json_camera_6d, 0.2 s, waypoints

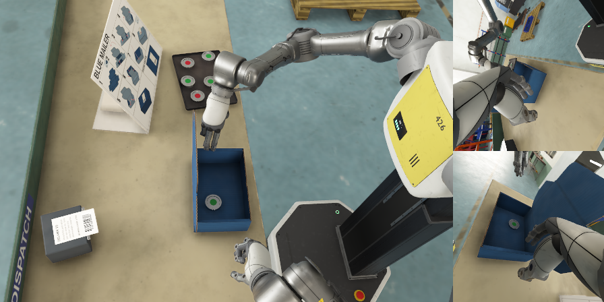R -36 -45 1232, -12 53 84, -33 78 -54, 64, tips 12 11 134, 25 91 136, 7 91 135, -11 43 71. L 31 291 1000, -55 34 77, -26 80 -54, 36, tips 14 -25 134, 25 -77 136, 7 -77 135, -10 -43 72. Base. Camera 1141, 11 -53 -84
{"right": {"position": [-0.036, -0.045, 1.232], "rotation": [0.938, 0.338, -0.080, -0.326, 0.777, -0.538], "gripper": 0.064, "thumb": [0.012, 0.011, 0.134], "index": [0.025, 0.091, 0.136], "middle": [0.007, 0.091, 0.135], "ring": [-0.011, 0.043, 0.071]}, "left": {"position": [0.031, 0.291, 1.000], "rotation": [0.794, 0.498, 0.350, -0.263, 0.800, -0.539], "gripper": 0.036, "thumb": [0.014, -0.025, 0.134], "index": [0.025, -0.077, 0.136], "middle": [0.007, -0.077, 0.135], "ring": [-0.010, -0.043, 0.072]}, "base": [0.000, 0.000, 0.000]}

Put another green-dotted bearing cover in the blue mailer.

{"right": {"position": [-0.040, -0.127, 1.292], "rotation": [0.938, 0.337, -0.083, -0.327, 0.780, -0.533], "gripper": 0.064, "thumb": [0.012, 0.010, 0.134], "index": [0.025, 0.091, 0.136], "middle": [0.007, 0.090, 0.135], "ring": [-0.011, 0.043, 0.070]}, "left": {"position": [0.031, 0.291, 0.999], "rotation": [0.794, 0.498, 0.350, -0.263, 0.799, -0.540], "gripper": 0.036, "thumb": [0.014, -0.024, 0.134], "index": [0.025, -0.076, 0.135], "middle": [0.007, -0.076, 0.135], "ring": [-0.011, -0.043, 0.072]}, "base": [0.000, 0.000, 0.000]}
